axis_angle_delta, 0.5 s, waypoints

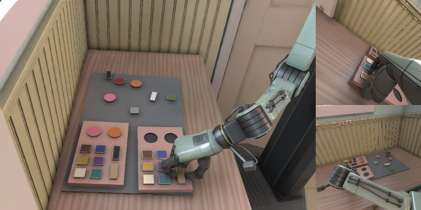R 561 267 26, 16 -1 -99, 97 -18 16, 14, tips 23 32 129, 23 77 131, 8 52 82, -14 49 73. Camera 782 713 706, -21 -73 -65, -98 20 9

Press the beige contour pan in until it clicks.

position: -0.2 0.0 0.9; rotation: 0.11 0.99 -0.12 4.0; gripper: 1.4; thumb: 0.0 0.1 -0.1; index: 0.0 0.2 0.0; middle: 0.0 0.0 0.6; ring: 0.0 0.0 0.5
